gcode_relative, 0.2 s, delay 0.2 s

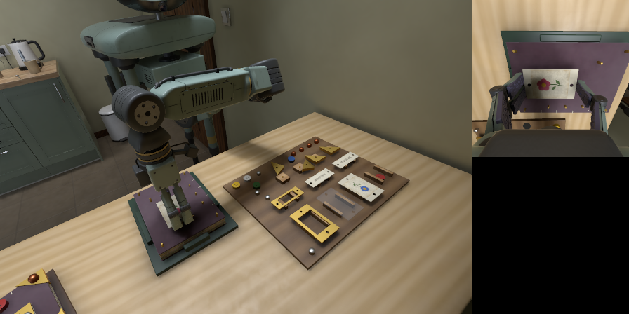R 597 -274 926, 0 0 -100, -99 12 0, 89. Base. Camera 1003 -375 1324, -66 48 -58, 64 76 -10

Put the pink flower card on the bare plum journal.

G91 G1 X-0.3 Y-0.1 Z-3.8 A0.0 B0.0 C0.0 S87.0
